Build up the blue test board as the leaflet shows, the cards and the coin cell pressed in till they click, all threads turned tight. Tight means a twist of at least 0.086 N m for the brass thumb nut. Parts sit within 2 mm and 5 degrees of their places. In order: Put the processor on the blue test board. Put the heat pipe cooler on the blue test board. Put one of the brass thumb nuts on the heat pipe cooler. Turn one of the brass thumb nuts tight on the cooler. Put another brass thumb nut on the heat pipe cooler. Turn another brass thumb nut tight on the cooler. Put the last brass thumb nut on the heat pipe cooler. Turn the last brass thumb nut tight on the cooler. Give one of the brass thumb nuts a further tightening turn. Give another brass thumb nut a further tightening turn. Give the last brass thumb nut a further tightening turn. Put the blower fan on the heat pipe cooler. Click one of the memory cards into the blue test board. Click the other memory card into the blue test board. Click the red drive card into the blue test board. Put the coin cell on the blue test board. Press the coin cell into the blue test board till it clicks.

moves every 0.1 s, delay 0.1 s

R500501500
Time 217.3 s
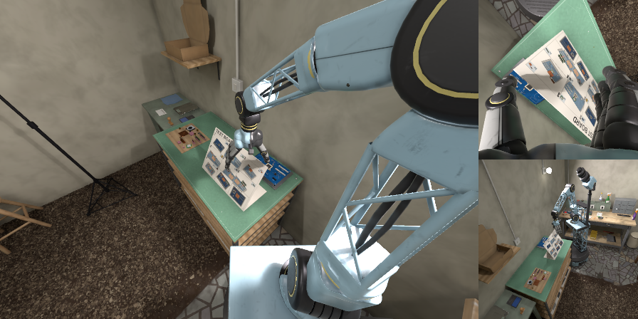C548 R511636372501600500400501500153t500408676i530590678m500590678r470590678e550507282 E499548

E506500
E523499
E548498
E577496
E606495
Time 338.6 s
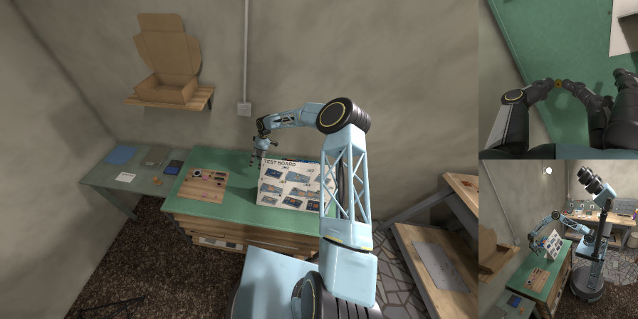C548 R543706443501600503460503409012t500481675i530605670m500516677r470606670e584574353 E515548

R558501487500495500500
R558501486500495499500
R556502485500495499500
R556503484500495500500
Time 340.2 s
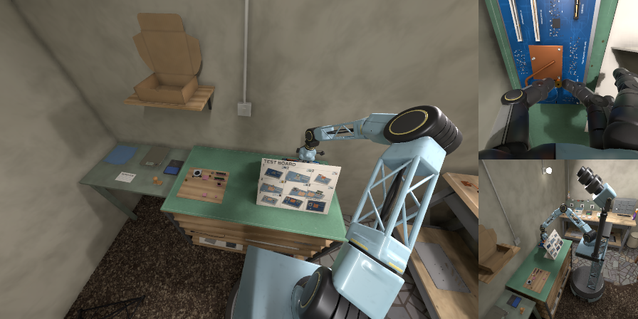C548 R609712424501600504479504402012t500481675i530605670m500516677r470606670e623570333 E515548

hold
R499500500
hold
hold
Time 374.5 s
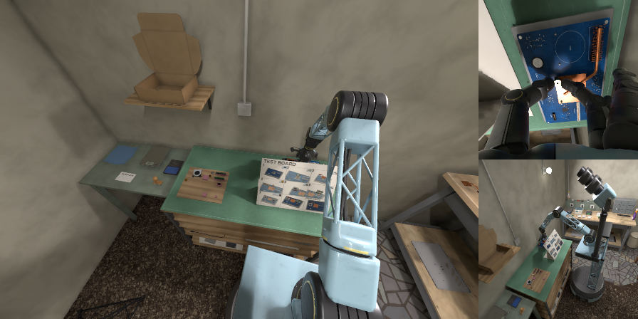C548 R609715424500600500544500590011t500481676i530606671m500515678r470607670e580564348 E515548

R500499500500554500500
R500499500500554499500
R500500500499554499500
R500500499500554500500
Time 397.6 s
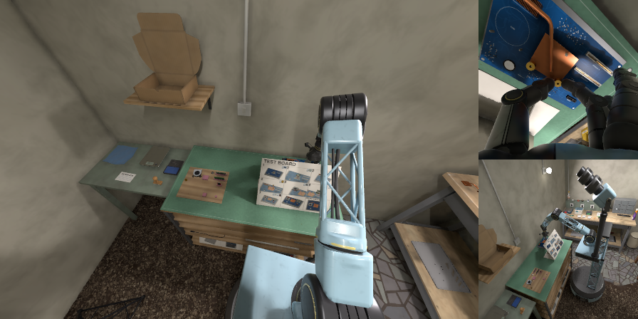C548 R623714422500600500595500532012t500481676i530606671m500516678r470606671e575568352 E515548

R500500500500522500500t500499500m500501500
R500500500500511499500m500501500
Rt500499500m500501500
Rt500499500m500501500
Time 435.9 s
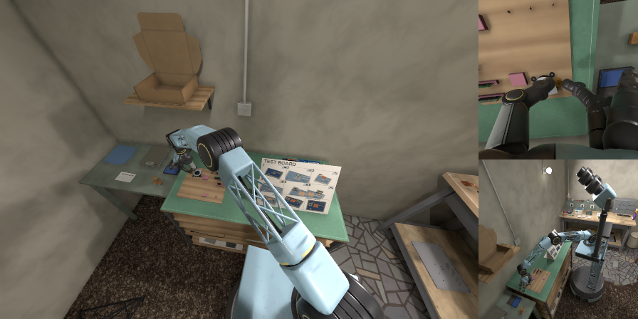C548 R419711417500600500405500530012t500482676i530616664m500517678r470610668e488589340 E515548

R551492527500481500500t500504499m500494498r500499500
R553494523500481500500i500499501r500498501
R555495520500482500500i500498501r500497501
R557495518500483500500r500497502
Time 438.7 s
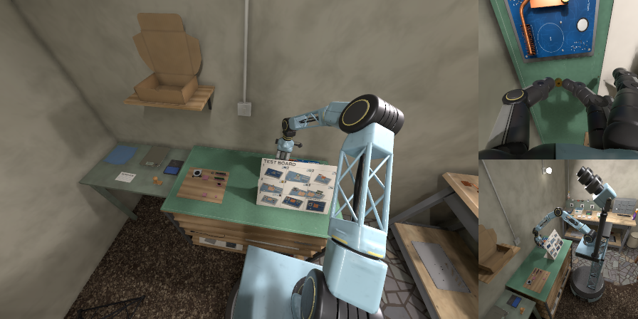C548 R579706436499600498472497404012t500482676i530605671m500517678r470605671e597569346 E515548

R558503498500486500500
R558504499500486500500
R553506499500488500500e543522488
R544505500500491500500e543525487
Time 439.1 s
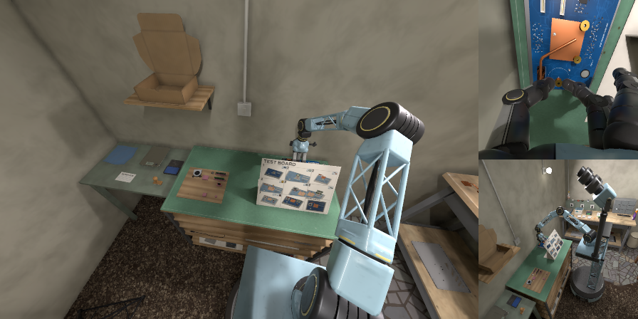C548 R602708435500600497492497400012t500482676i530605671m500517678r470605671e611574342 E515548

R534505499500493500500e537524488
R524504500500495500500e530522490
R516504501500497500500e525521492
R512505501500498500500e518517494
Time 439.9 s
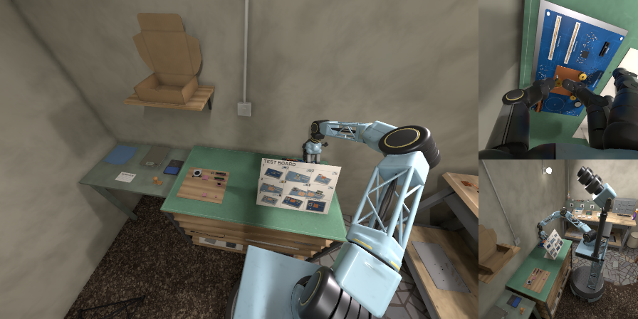C548 R621711435500600496505496400012t500482676i530606671m500517678r470606670e632589336 E515548

Rt500503499
hold
hold
R500502501500499499500
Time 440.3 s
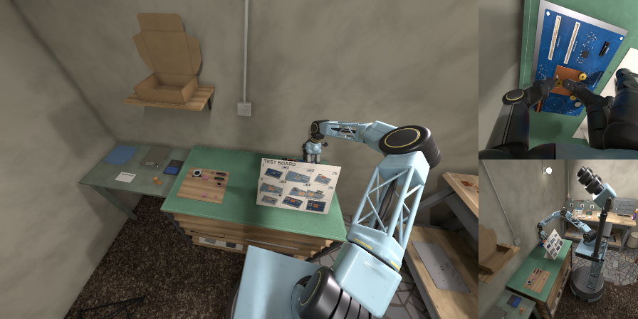C548 R621711435500600497505497400012t500482676i530610668m500517679r470609669e632588336 E515548

R500504501
R499505501
R499504501501500500500
R500504501i500501499m500495498r500501499
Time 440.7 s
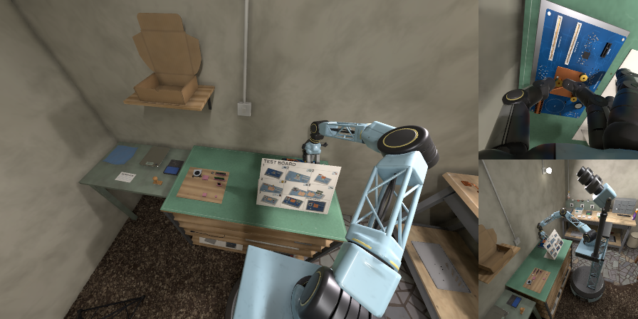C548 R621712435501600496506496400012t500482676i530610668m500517679r470609668e631589336 E515548

R500504500
R500504500
R500504500
R500503500
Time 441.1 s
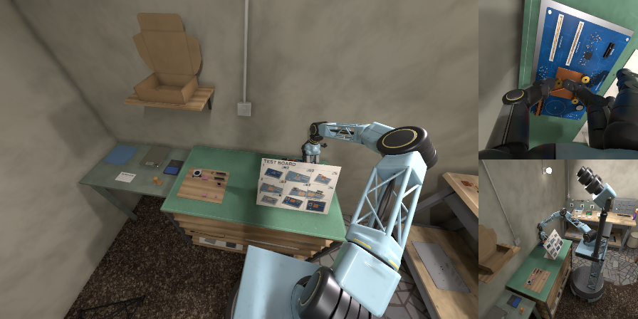C548 R620714436501600497506497400012t500482676i530610668m500517679r470610668e631590337 E515548

R500503500500503500500
R500501500500514500500
R500501500500528500500
R500500500500539500500
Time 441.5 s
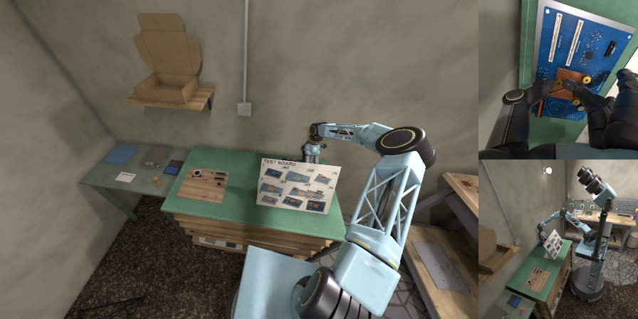C548 R620715436500600497499497400012t500482676i530611668m500517678r470610668e631590337 E515548

R500499500500545500500
R500499500500547499500e490490503
R500499500500547499500
R500499499500548499500t500504498i500498501m500494498r500499501
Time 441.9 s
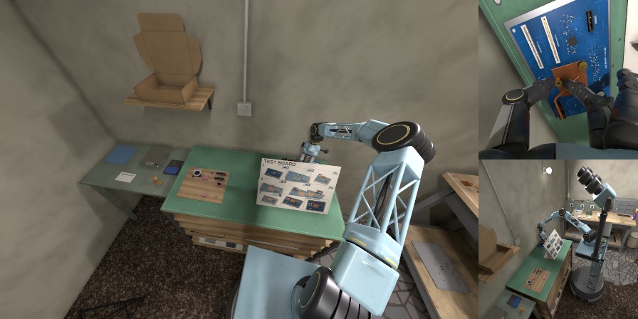C548 R620715436499600498443498418012t500482676i530611668m500517678r470610668e627586339 E515548

R500499499500549500500i500497502r500498502
R500499499500549500500i500497502r500497503
R501499499500549499500i500497502m500496499r500497502
R500499499500549499500
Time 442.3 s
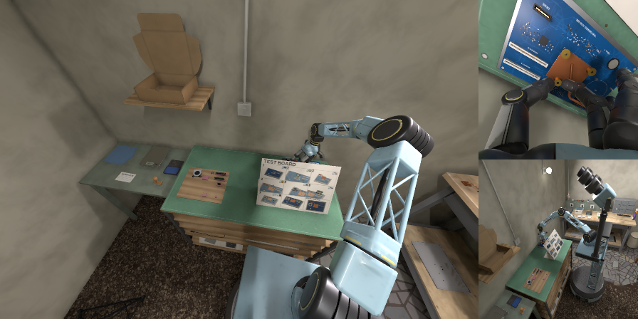C548 R621715436499600500404499472012t500481676i530608669m500516678r470609669e621582340 E515548

R500499500500547499500
R500499499499542500500t500504499m500497499r500499500
R499499500499534500500t500501500m500499500r500501500
R499499500500525500500t500499500i500501500m500501500r500501500
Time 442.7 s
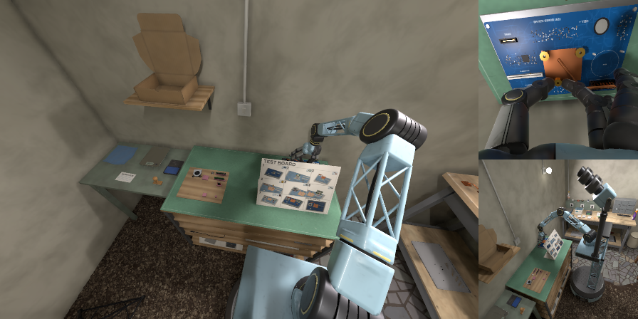C548 R621715436500600500407500536012t500481676i530606670m500516678r470606670e614578343 E515548

R499499500500514499500
Rm500501500
Rt500499500i500499500m500502500
Rt500497500m500504500
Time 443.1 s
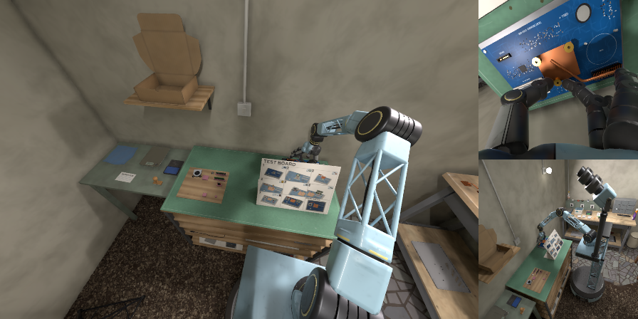C548 R621715436500600500418500557015t500479676i530608670m500517678r470607670e611576344 E515548

Rt500496500
Rt500497499m500503500
Rt500499500i500508495r500508495
R500499499500493500500i500513492r500512491
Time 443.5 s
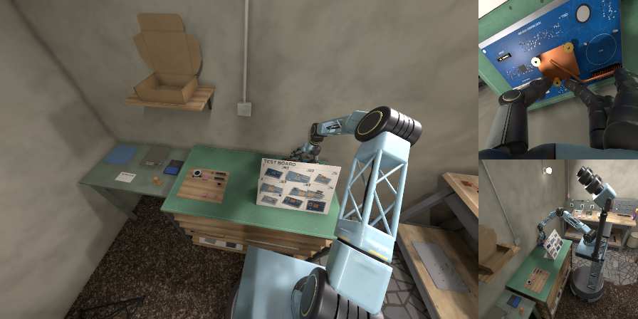C548 R621715436500600500418500557022t500476676i530606670m500521678r470607670e611576344 E515548

R500498498500480500500i500513491r500511492
R501497497500466500500i500510492r500509493
R501496498500456501500r500509492
R500497500500451501500i500504497r500505496
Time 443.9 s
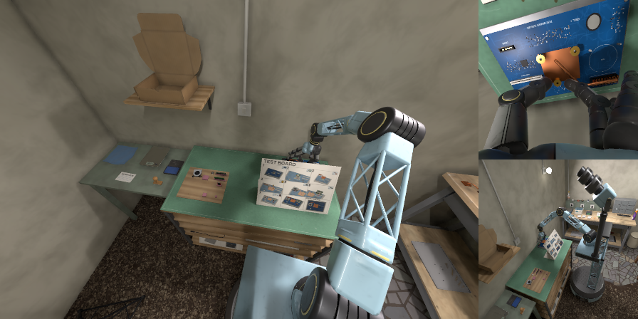C548 R621714435500600500406500535023t500476676i530621661m500522679r470619662e614577343 E515548

R500498500501451500500r500504496
R500500500501451500500
R500500500501451500500i500501499r500502498
R501500501500451500500e519513493
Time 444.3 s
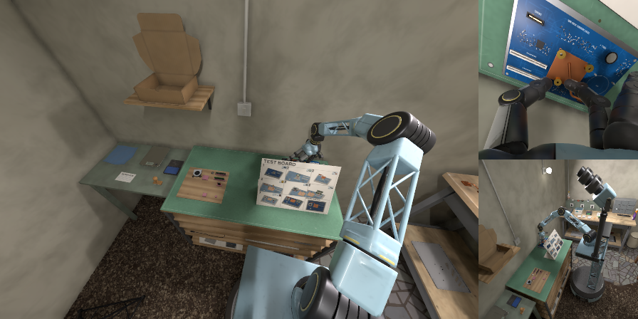C548 R621713435500600500405500467023t500476676i530623658m500522679r470624658e621579340 E515548

R500500500500452500500
R500500500500452500500
R500502500501452500500
R500503501501454500500t500503500m500497500
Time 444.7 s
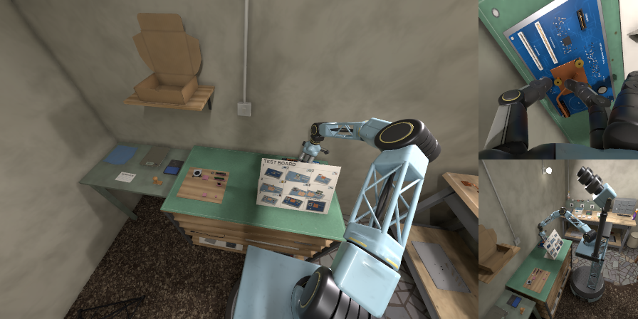C548 R621713435500600500448500415023t500476676i530623658m500522679r470625657e628584337 E515548

R500504500500461501500t500506500m500494500
R500503500500470500500t500506500
R500502500500483500500t500506500m500494500
Rt500503499i500500499m500495498r500498502
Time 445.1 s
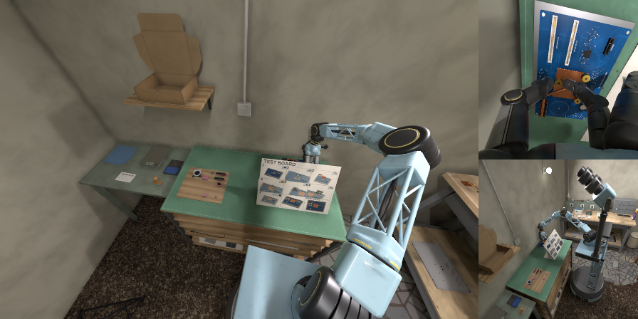C548 R621714435500600500501500400015t500480676i530623658m500518679r470625657e632589336 E515548

Rt500503498i500497503m500494497r500493506
Rt500506498i500495504m500491497r500493506
Ri500496504r500492506
R500500500500508500500i500496503r500492506
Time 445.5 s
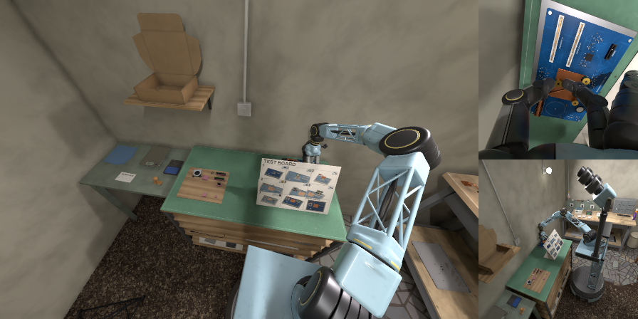C548 R621715435500600500506500400012t500482676i530619662m500516678r470620661e632589336 E515548

R500500500500521500500i500495503r500492506
R500500500500534500500i500497502r500492505e493493502
R500500500500543500500
R500501499500547500500
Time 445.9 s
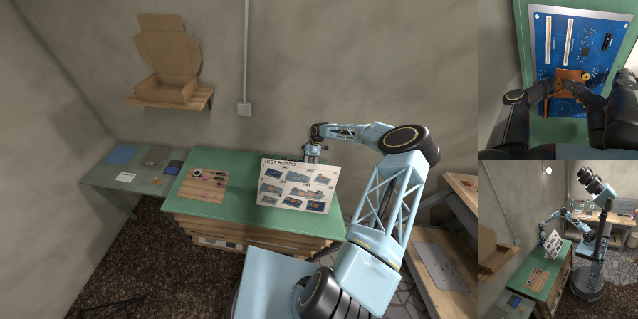C548 R621714435500600500481500402011t500482676i530610669m500517679r470610668e631587336 E515548

R499500499499547500500t500505498r500498501
R499500500499547500500
R500500500499548500500
R499500500500549500500
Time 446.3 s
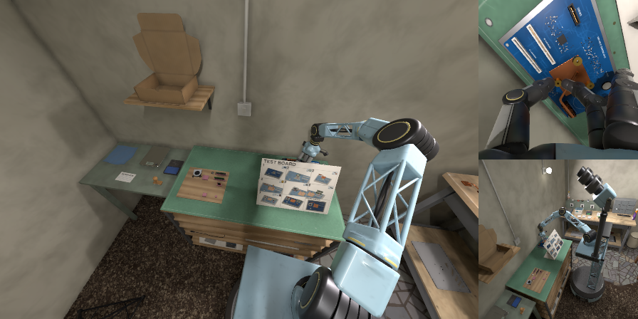C548 R621715435500600500425500434011t500482676i530610669m500516679r470606670e625583338 E515548

R500500499500550500500e485491506
R500500499499550500500
R500500500499548500500
R500500500499544500500
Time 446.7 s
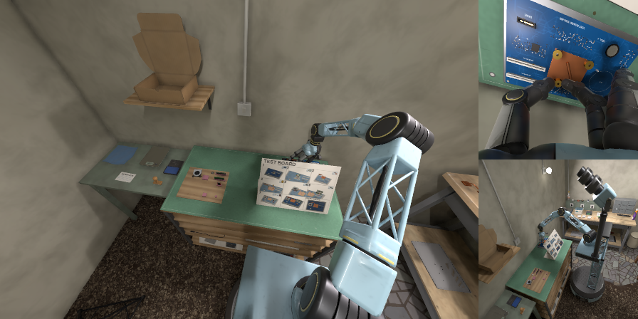C548 R621714435500600500400500498011t500482676i530610669m500516679r470606670e619579341 E515548

R500500500500538500500t500503499i500502499m500496499
R500500500500530499500t500501500i500501500m500500501
R500500499500519499500t500499500m500501500
R499500500500508500500
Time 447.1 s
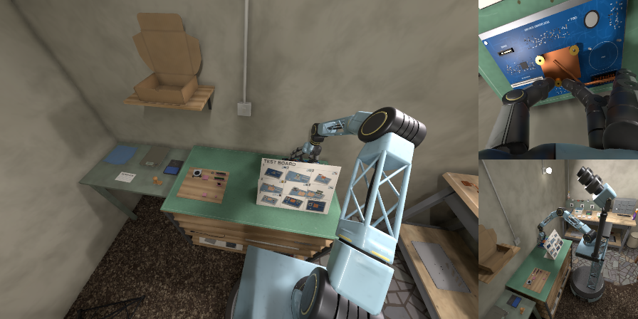C548 R621714435500600500414500550012t500482676i530611669m500517679r470606670e612576343 E515548

Rt500499500m500501499
R500500500500500500500t500499500
Rt500495499m500505499r500501499
Rt500494499i500508494r500510494
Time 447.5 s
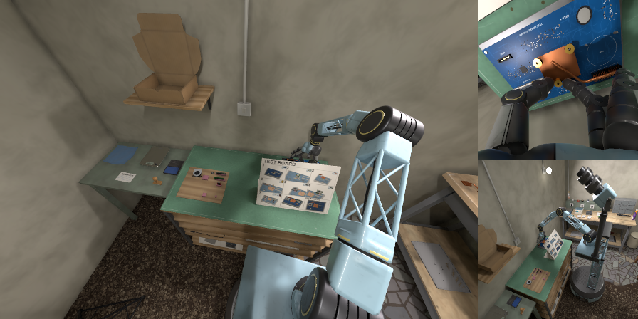C548 R621714435500600500418500557015t500480677i530609669m500518679r470606670e611576343 E515548

R501500500t500496500i500511491m500503500r500513492
R501500500500497500500t500499500i500510492r500513491
R501499500500485500500t500501500i500509493r500508493
R500497500500472500500i500509492r500505495
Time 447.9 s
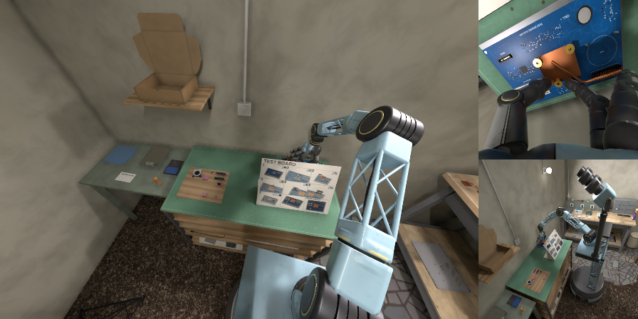C548 R621714435500600500417500556024t500475676i530615665m500522678r470619662e611576343 E515548

R501496500500460500500i500509492r500504496
R500496500500453500500i500505496
R500498500500450500500i500505496r500505496
R500499500500450500500r500505496
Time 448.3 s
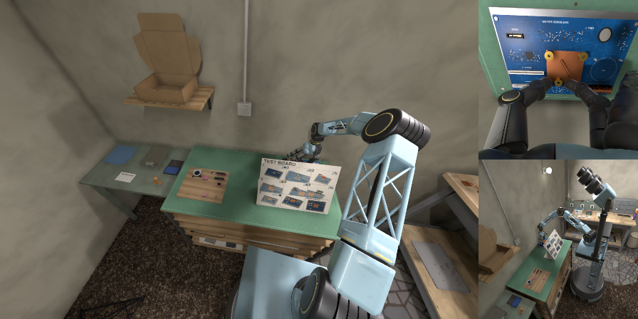C548 R621713435500600500400500509023t500476676i530622660m500522678r470620661e617577341 E515548

R500500500500451500500r500505496
R500500500501452501500r500502498e521512492
R500500500501452501500i500502498
R501500500501451500500
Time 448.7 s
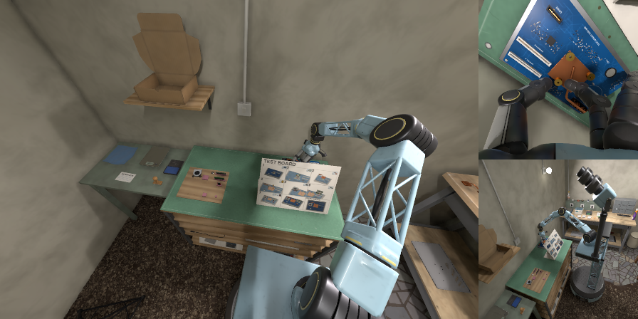C548 R621713435500600500418500443023t500476676i530623659m500522678r470624657e624581338 E515548

R499501500500452500500
R500502500500453500500i500502498m500499500
R500504500500458500500t500504500m500495500
R501504500501466500500t500505500m500494500
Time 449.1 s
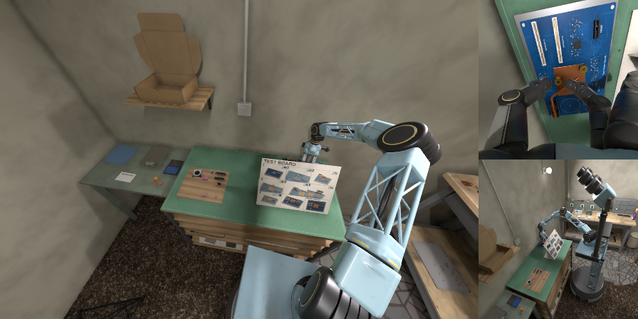C548 R621713435500600500472500404023t500476676i530623659m500522678r470625657e630586336 E515548

R499503501500487500500t500505500m500494500
R500501500500513500500t500505500m500495500
R499501500500533500500t500501499i500502498m500496498r500499501e494494502
R499500500500543500500t500502499i500499501m500493497r500494505
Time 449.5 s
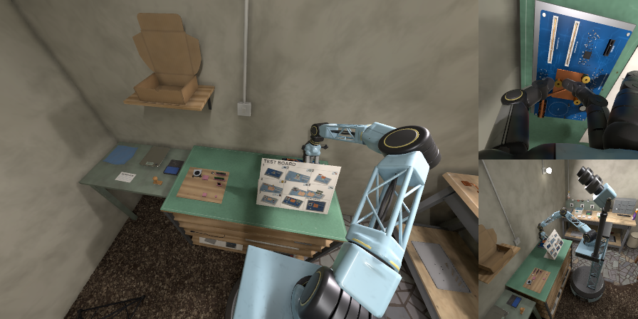C548 R621715435500600500493500400013t500481676i530622659m500517679r470625657e631588336 E515548

R499500500500547500500i500496503r500493506
R500499500500548500500t500504499i500495504m500493498r500492506
R500499500500548500500i500495504r500492506
R501500500499548500500t500504499i500494505r500492506
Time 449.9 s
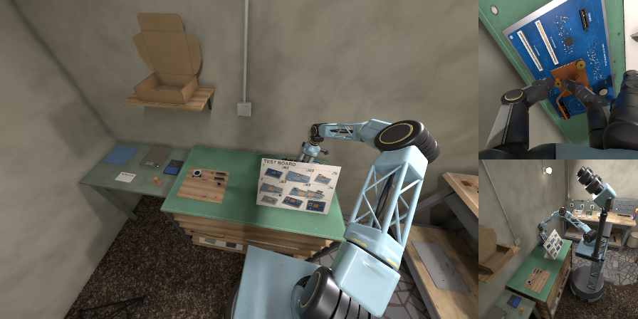C548 R621715435500600500435500424012t500481676i530618663m500516678r470618663e627584338 E515548

R500500500499549500500r500492505
R500500500499550500500i500498501r500494504
R500499500500550500500r500496503
R501499500500547500500
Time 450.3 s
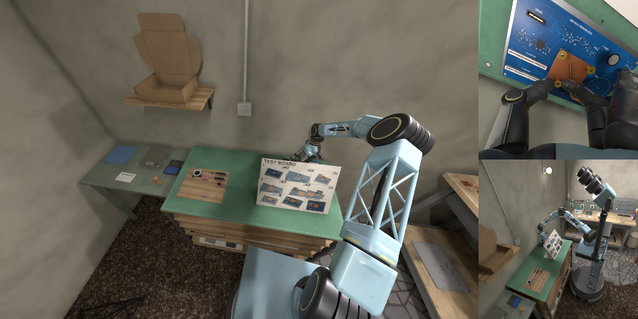C548 R621715435500600500402500483012t500481676i530612667m500516678r470608669e620580341 E515548

R501500499499544500500i500497502r500498501
R501500500499537500500t500502499i500498501m500497499r500499500e488496505
R501500500500529499500t500499500i500500501m500499500r500501499
R500499499500518499500m500501500
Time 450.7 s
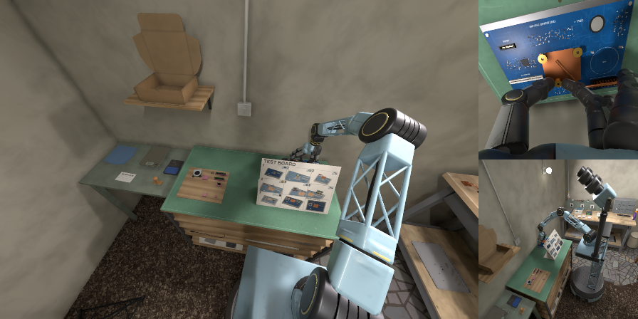C548 R621715435500600500410500543012t500481676i530611668m500516679r470606671e614577343 E515548

Rt500499500
Rt500498500m500501499
Rt500498500
Rt500496500m500504500
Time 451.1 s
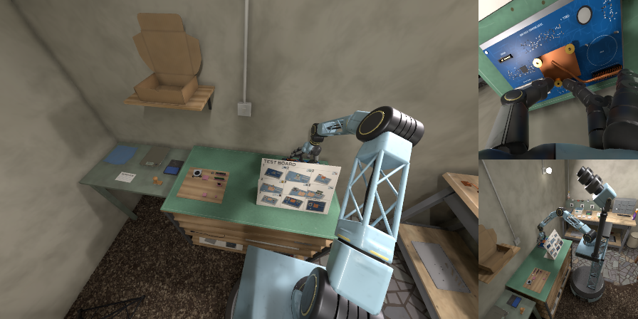C548 R621715435500600500418500557015t500480676i530612667m500518679r470607670e611576343 E515548

R500500500t500497500m500504500
Ri500503498r500505497
R500500500500497500500i500507494m500501500r500511493
R500499500500486500500i500508494r500513491
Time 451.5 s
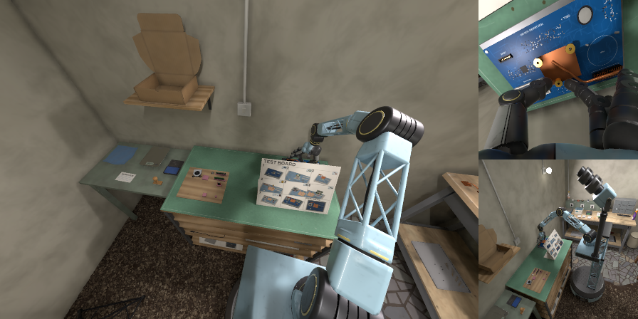C548 R621715435500600500417500557022t500477676i530613667m500522679r470608669e612576344 E515548

R501497500500472501500i500505496r500510492
R501496500500460501500r500506495
R500496500501453500500i500505496r500505496
R499498500501450500500i500505495
